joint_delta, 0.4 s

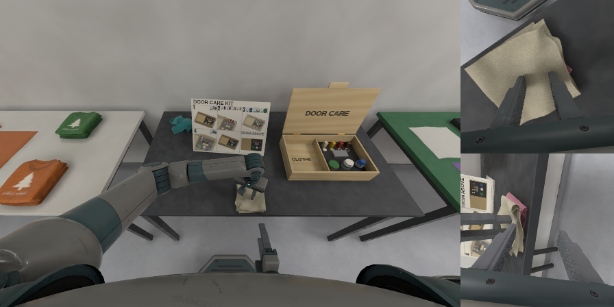R joints 2 36 -94 124 -60 -92 3, 284 -130 29, 86 0 -50, -50 0 -86, 69. L joints 49 6 -84 94 49 -93 61, 457 -85 26, 1 0 -100, 40 92 0, 39. Torso joints 852. Base. Head 0 52. Camera 128 -1 771, 62 0 -79, 0 -100 0

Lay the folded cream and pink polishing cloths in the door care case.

L519504472500520527366500 B500500500
